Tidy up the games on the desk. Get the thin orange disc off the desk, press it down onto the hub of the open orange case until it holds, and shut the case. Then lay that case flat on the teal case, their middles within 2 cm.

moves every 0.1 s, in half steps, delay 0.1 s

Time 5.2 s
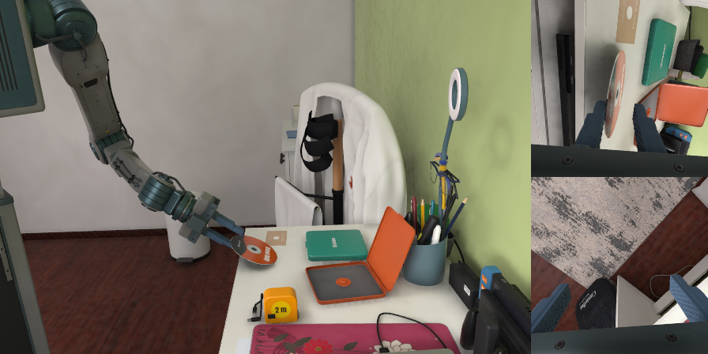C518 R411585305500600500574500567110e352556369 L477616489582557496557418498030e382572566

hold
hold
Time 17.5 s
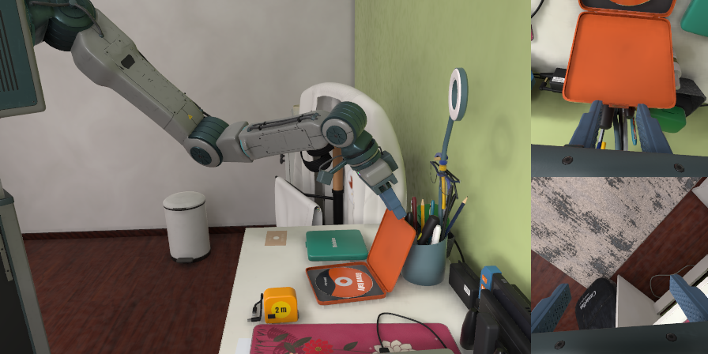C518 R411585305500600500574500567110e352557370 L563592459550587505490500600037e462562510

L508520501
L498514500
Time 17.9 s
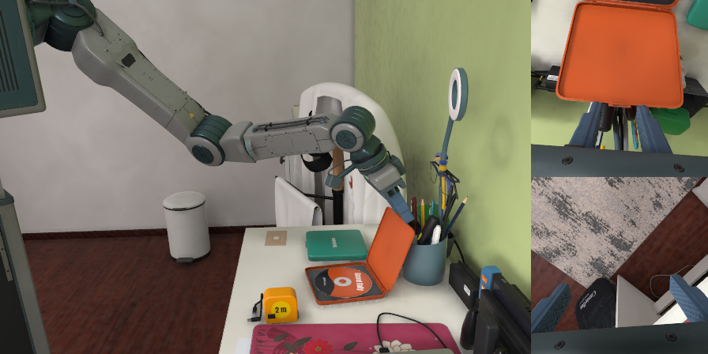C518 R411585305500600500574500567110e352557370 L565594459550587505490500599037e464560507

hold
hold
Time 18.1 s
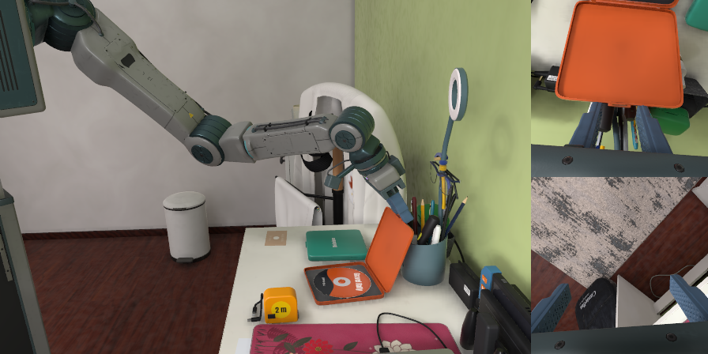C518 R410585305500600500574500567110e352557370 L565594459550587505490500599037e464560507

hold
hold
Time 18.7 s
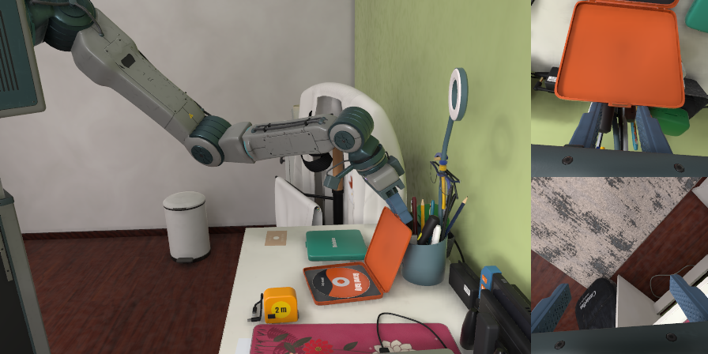C518 R411585305500600500574500567110e352557369 L564594459550587505490500599037e463561507

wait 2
L498498500500502500463
hold
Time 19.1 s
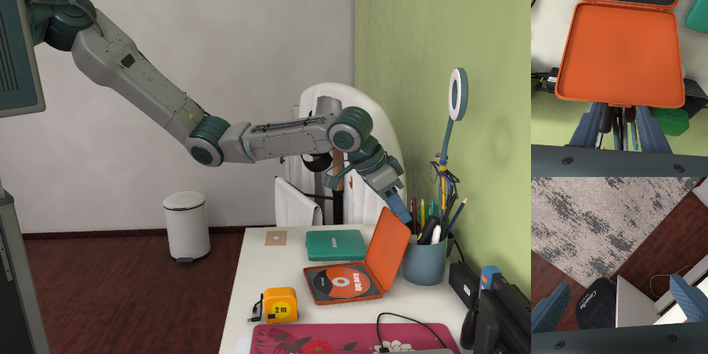C518 R411585305500600500574500567110e352557369 L564594459550587505490500599037e463561507

hold
hold
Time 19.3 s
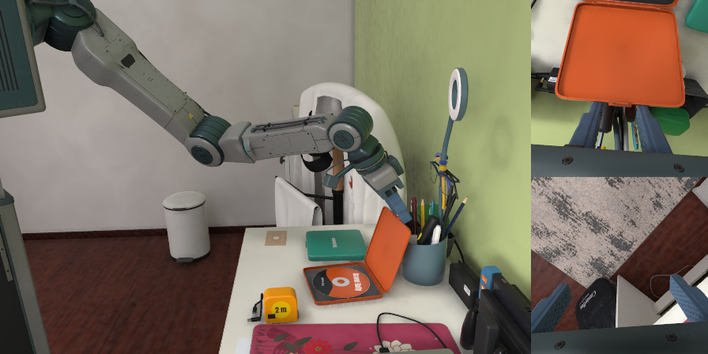C518 R411585305500600500574500567110e352557370 L564594459549587505490500600027e463561508

hold
hold
L488496499499500490500
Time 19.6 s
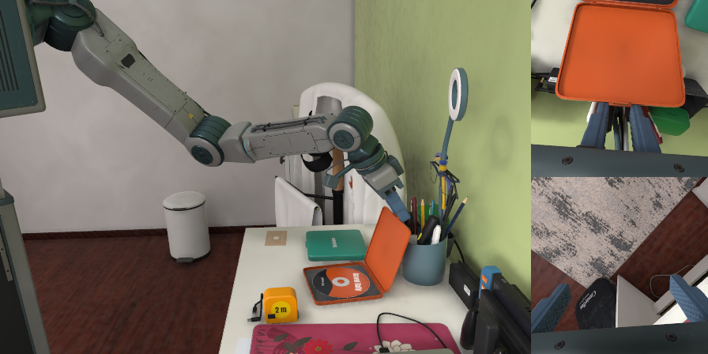C518 R411585305500600500574500567110e352557370 L564594459549587505490500600023e463561508

L468490497502500476500
L449486497502500464500
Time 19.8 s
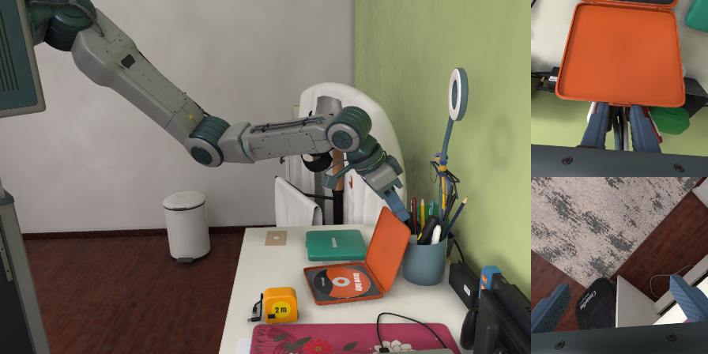C518 R411585305500600500574500567110e352557370 L564594458552585505490500600023e463561508

L439486496502500458500
L439488496504500455500
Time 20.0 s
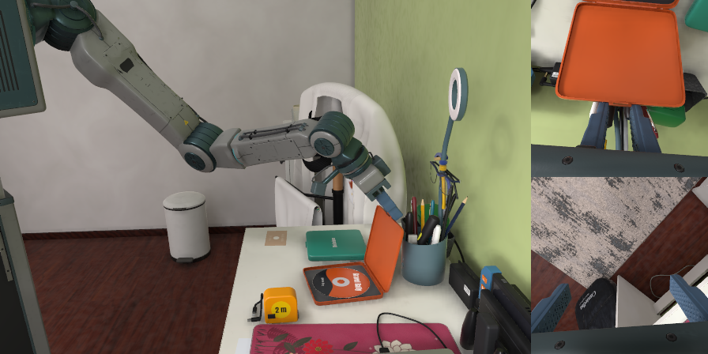C518 R411585305500600500574500567110e352557370 L559592458562579506490500600023e458565512

L441492496504500455500
L441498494504500455500
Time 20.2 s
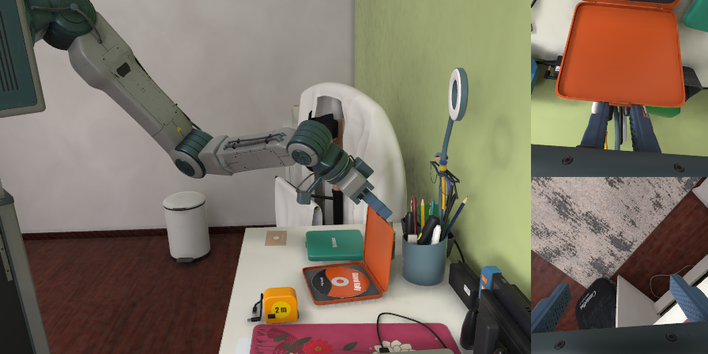C518 R410585305500600500574500567110e352557369 L554591458572569507491500600023e452570515

L441500496504500455500
L451502497502500464500
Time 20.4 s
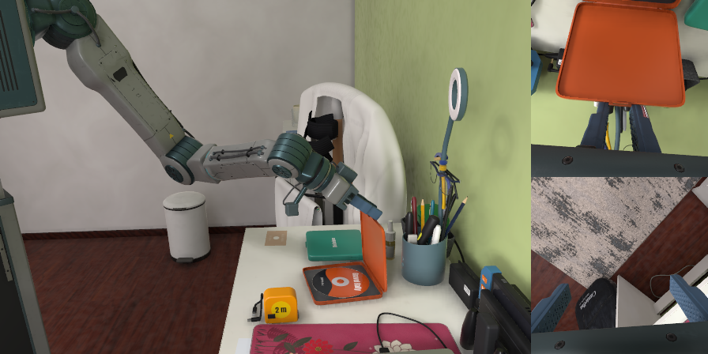C518 R411585305500600500574500567110e352557369 L549591457580559507491500600023e445575517

L470502497
hold
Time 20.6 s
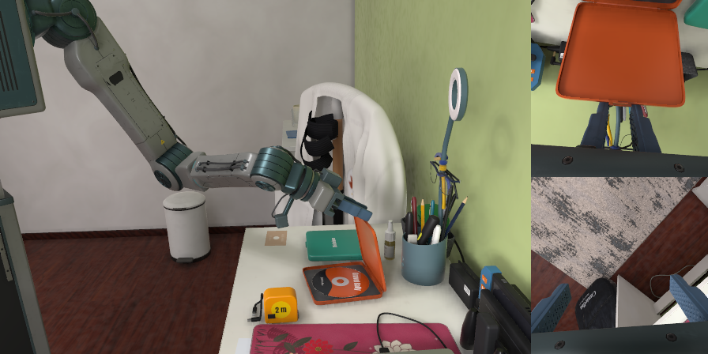C518 R411585305500600500574500567110e352557369 L545591457586550508491500600023e438579519

hold
L498500500
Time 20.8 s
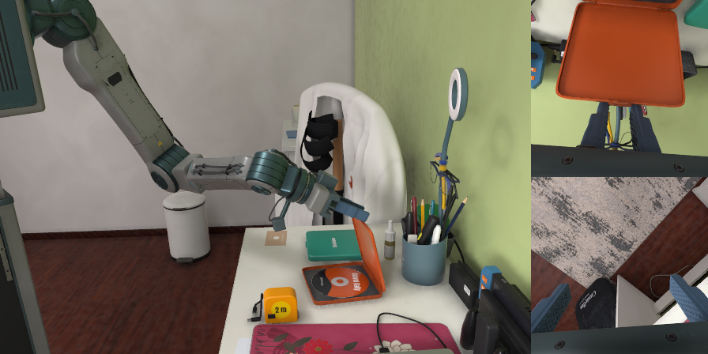C518 R410585305500600500574500567110e352557369 L544591457587548508491500600023e436580519

hold
L496500502500500498514
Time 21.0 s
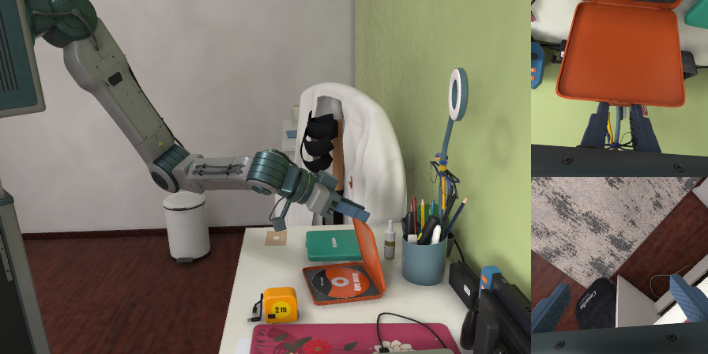C518 R411585305500600500574500567110e352557369 L545591457587548508491500600023e436580518

hold
L498500500
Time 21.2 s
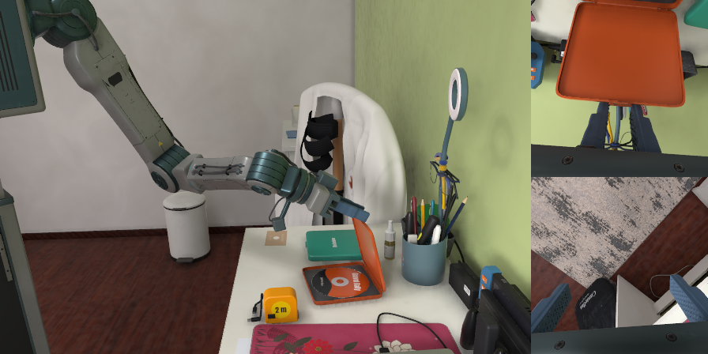C518 R411585305500600500574500567110e352557369 L544591457587548508491500600023e436580519

hold
hold
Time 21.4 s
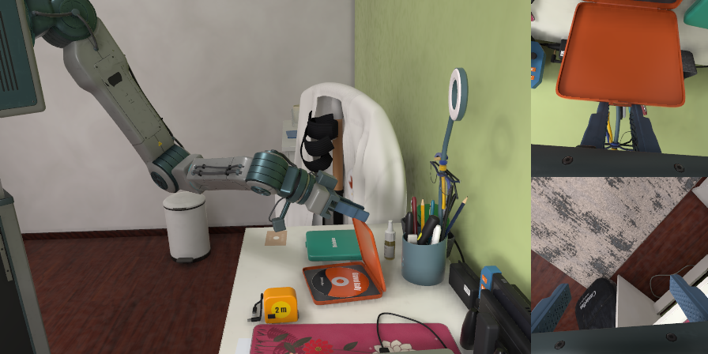C518 R411585305500600500574500567110e352557369 L544591457587548508491500600031e436580519

hold
L500496502498500504500
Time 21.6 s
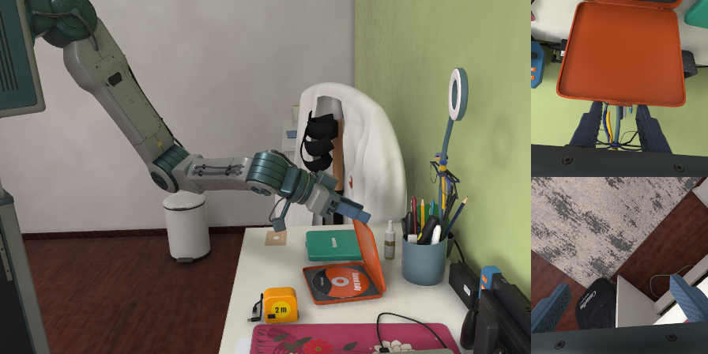C518 R411585305500600500574500567110e352557369 L544591457587548508491500600037e436580519

L504490504499498512500
L513494505499498514500
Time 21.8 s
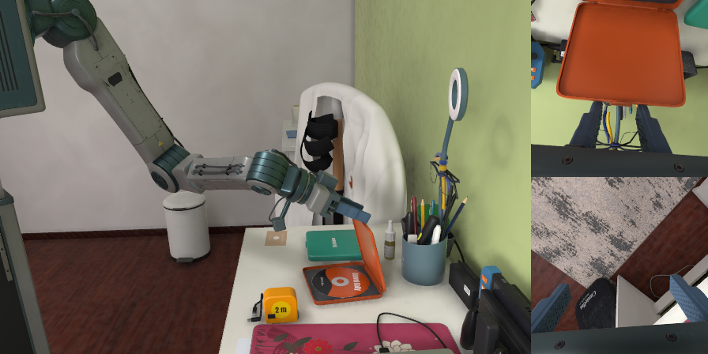C518 R411585305500600500574500567110e352557369 L545591457587549508491501600037e436580519

L522508504
L510522503501500506500
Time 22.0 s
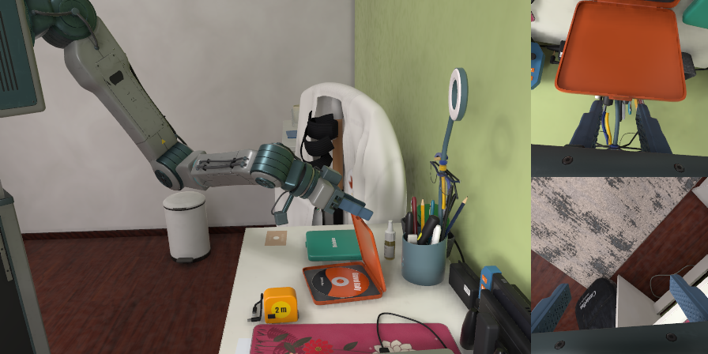C518 R411585305500600500574500567110e352557369 L546590457584553508490500599037e439578518

L482528500500500504500
L447532495499500512500
